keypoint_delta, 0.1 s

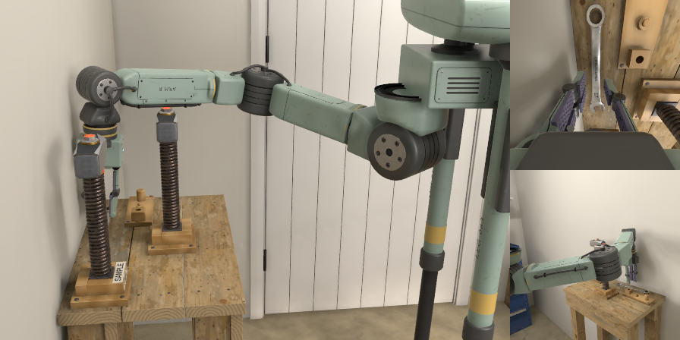R -305 480 1134, -6 100 -1, 99 6 11, 30. Base. Camera 536, 0 33 94, 100 0 0

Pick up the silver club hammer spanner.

R501502500499501500499501500 B500500500
